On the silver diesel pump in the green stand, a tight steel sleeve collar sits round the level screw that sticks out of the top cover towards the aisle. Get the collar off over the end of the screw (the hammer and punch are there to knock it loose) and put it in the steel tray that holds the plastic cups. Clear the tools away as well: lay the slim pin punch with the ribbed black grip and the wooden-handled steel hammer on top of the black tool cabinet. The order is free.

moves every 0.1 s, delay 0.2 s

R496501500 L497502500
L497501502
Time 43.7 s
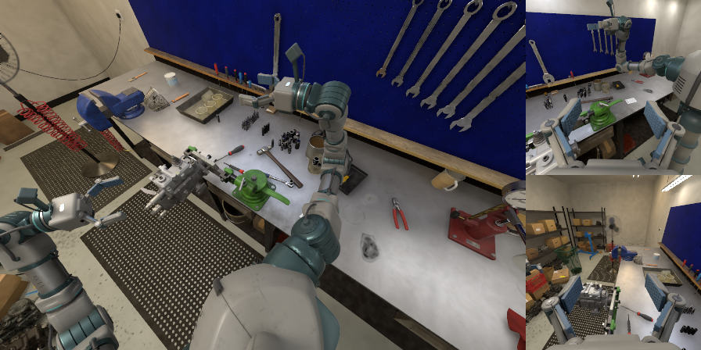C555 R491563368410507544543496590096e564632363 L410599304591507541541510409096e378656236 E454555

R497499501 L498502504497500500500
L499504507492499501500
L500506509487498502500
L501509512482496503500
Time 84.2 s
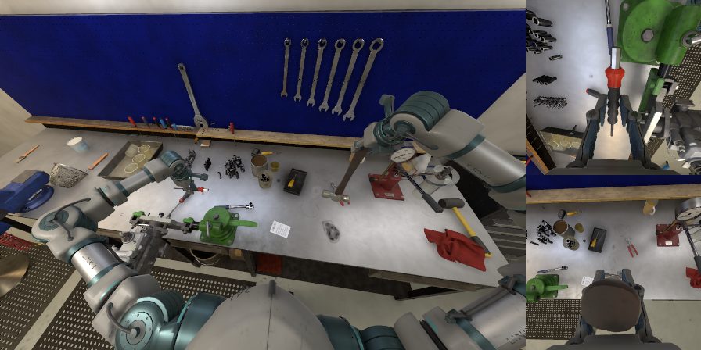C551 R575594355506585553599500490029e610569267 L416667369495598517489516402021e361611297 E508550

L552494492510502497500
L552493493511502496500
L552493493511502496500
L552493493510503497500
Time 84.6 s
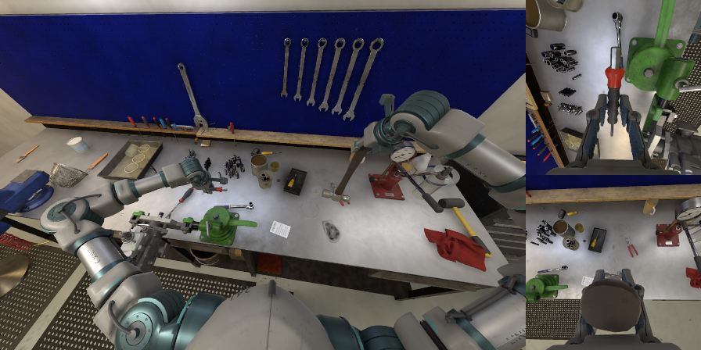C551 R575594355506585553599500490029e609569267 L439664366499595532488532406021e364608302 E508550

L552493493510503497500e557481548
L552492493511502497500e562478547
L552492493511502497500
L551492493511502497500
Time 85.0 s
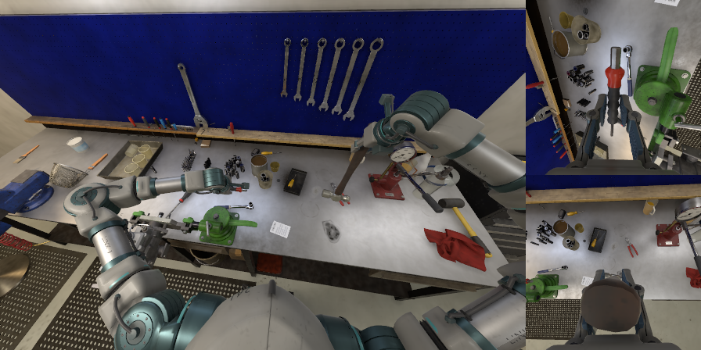C551 R575594355506585553599500490029e609569266 L462660363504588547486547413021e373605311 E508550

L551492493511502496500
L551492493511502497500
L550493492511502497500e589485532
L550492492511502497500
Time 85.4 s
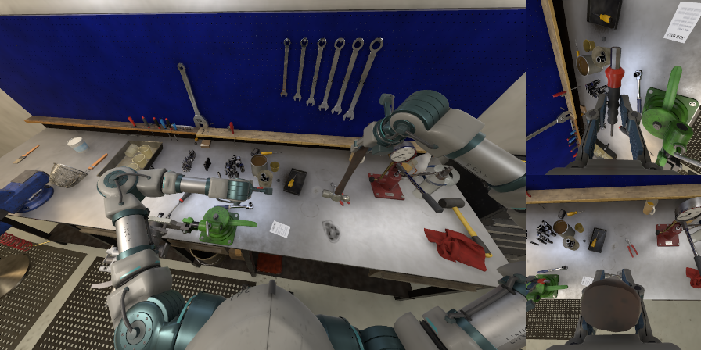C551 R575594355506585553599500490029e609569267 L485657360509579560486561422021e389602323 E508550

L550491493511502497500
L549492493511502497500
L541494494510502498500
L530495495507502498500
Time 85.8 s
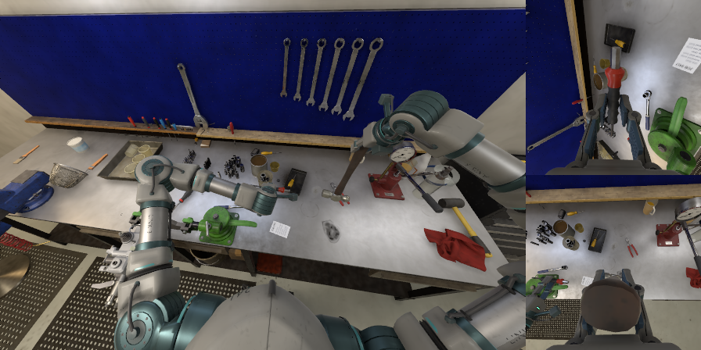C551 R574594355506585553599500490029e608569267 L508653357513569571487573432021e411599331 E508550

L514497498
L501499500
L495501501501500500500
L495501501501500500500
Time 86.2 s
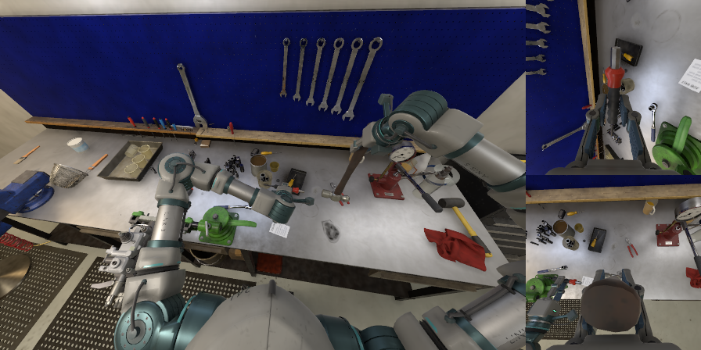C551 R574594355506585553599500490029e607569267 L519651355516563576487578439021e425598333 E508550

hold
hold
B499500504
B498500512
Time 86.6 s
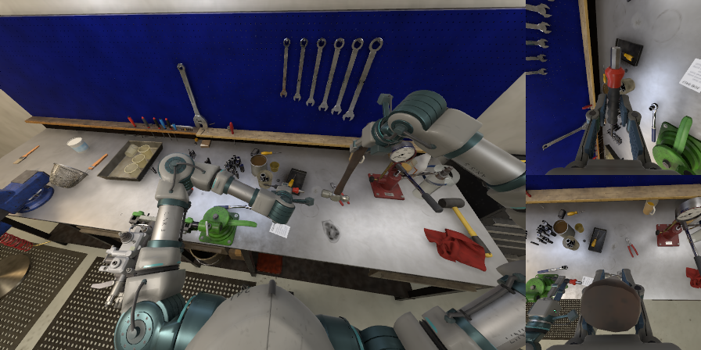C551 R574594355506585553599500490029e608569267 L519651355516562577487578439021e426598333 E508550

B497500521
B497501530
B495501539
B494502546
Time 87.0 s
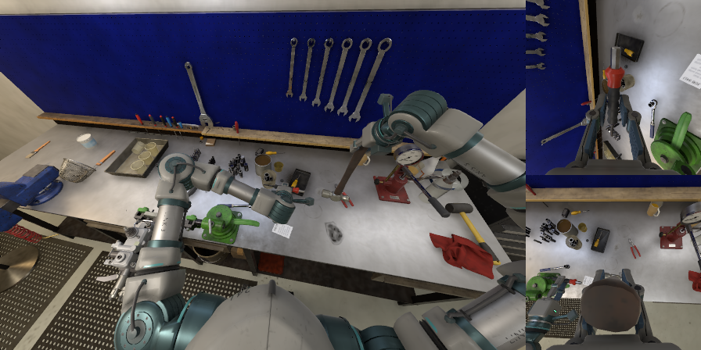C551 R574594355506585553599500490029e607569266 L519651355516562577487578439021e426598334 E508550

B493502553
B492502560
B491501566
B491501572
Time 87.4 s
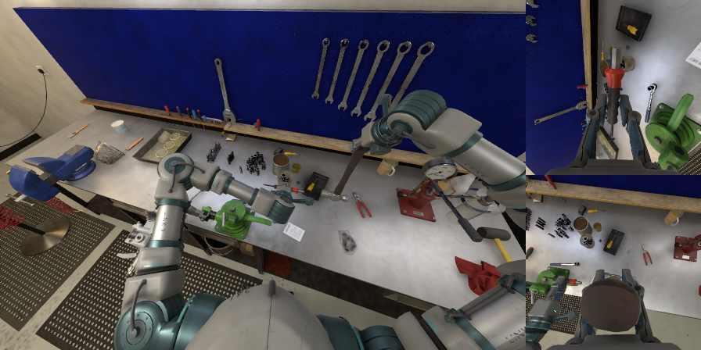C551 R573594355506585553599500490029e608568265 L519651355516562577487578439021e427598335 E508550

B490501576
B490502578
B489502580
B489502581
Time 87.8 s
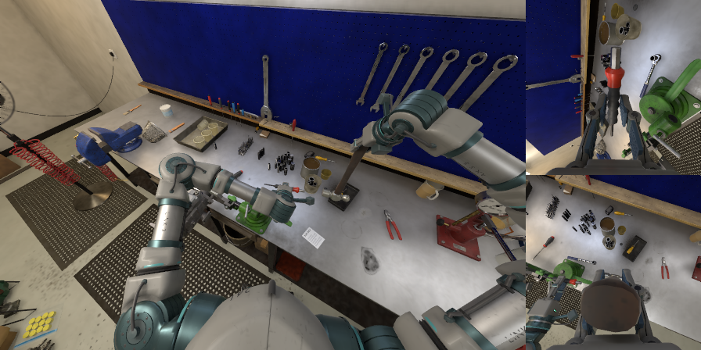C550 R576593356506585553599499490029e613569267 L522651357516562577488578439021e433598338 E508550

B489501583
B489500584
B489500582
B490502579
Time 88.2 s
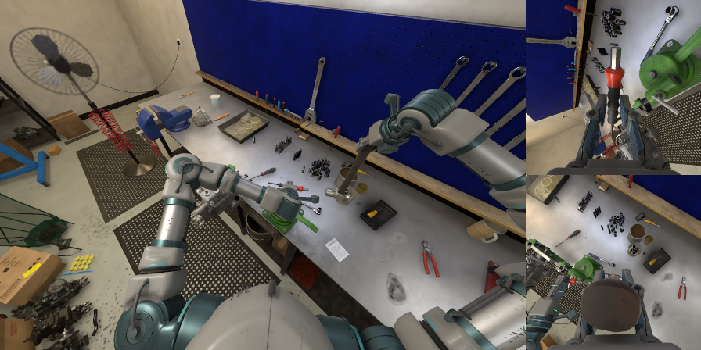C550 R582593358506585553599499490029e620571271 L528651359516562577488579439021e441598338 E509550

B491503576
R492497501500500500500 B491503571
B491502566
B492502560
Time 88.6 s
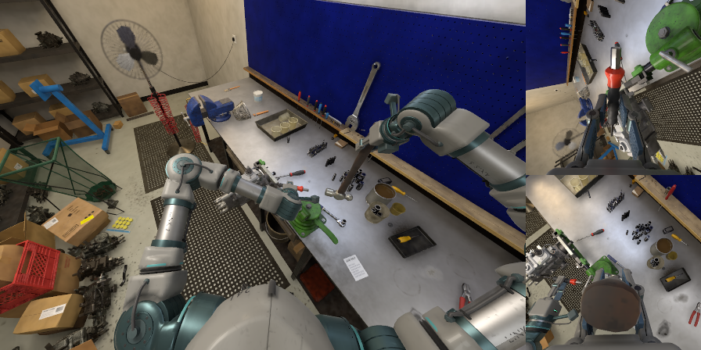C550 R581594359505585553599500490029e617571269 L526651359516562577487579439021e440598340 E508550

B493501553
B494501546
B495500538
B496500530
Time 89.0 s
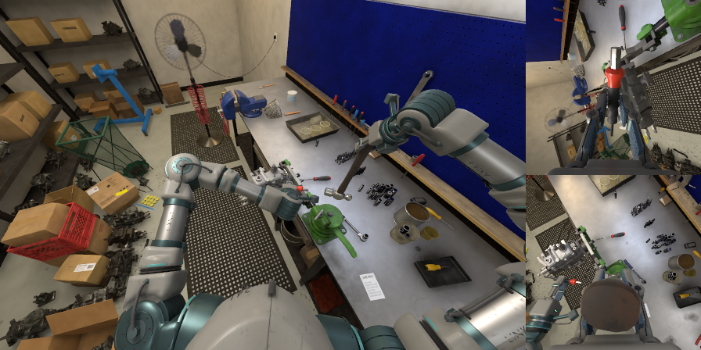C550 R581593358506585553599500490029e619571269 L527651359516562577487578439021e441598339 E508550

B497500521
B499501512
hold
hold
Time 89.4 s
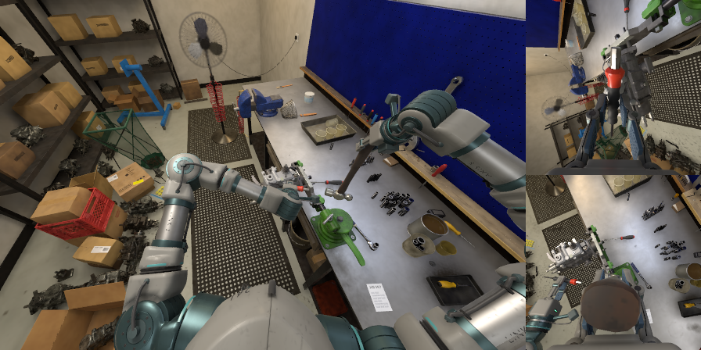C550 R582594358505585553599500490029e618571271 L527651359516562577487578439021e439598338 E508550

hold
hold
R490508503500500499500 L501514502
R483519505499500497500 L504528505
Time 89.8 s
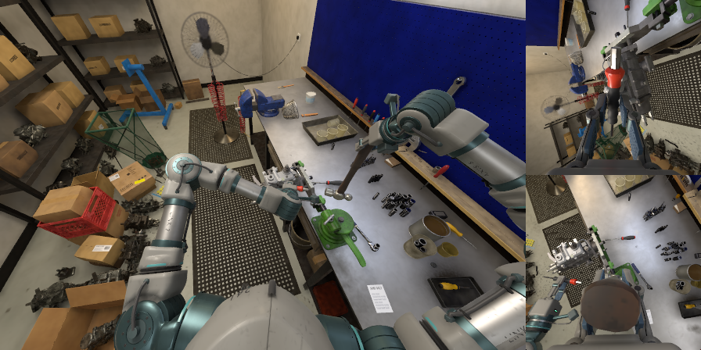C550 R581594358505585553599500490029e617571271 L527651359516562577487578439021e438598338 E508550

R477528509498500496500 L506539509500501500500
R475530510498499496500 L506544512500501500500
R476529510 L501542513
R480526507499500499500 L496535513
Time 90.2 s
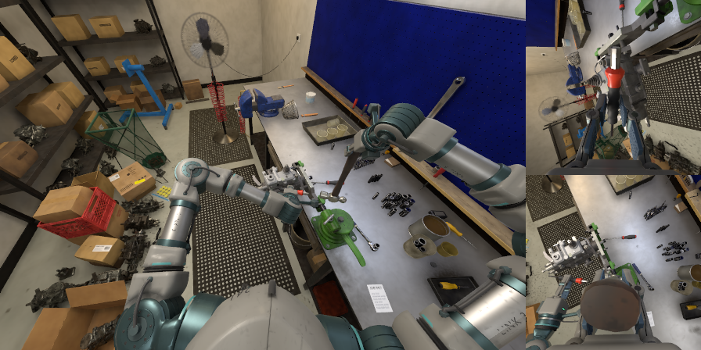C550 R574603361509584553599496490029e615571275 L529663361516562577487578439021e441604339 E508550

R484520504 L492528513500501500500
R488513503499500499500e511505490 L490523513
R493506503 L490519512
L492514510
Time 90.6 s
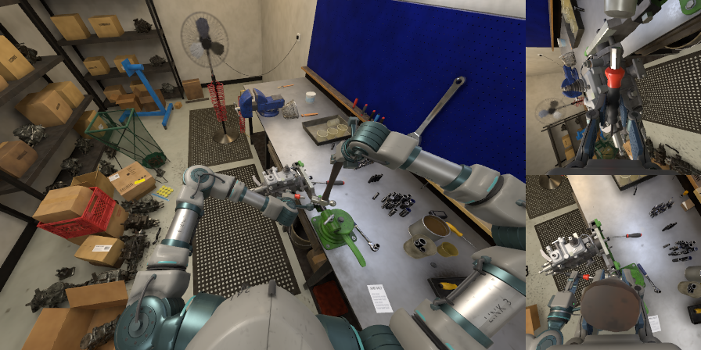C550 R566614363510584553599495490029e612572280 L528677366516562577486578439021e442613340 E508550

L495509505
hold
hold
hold
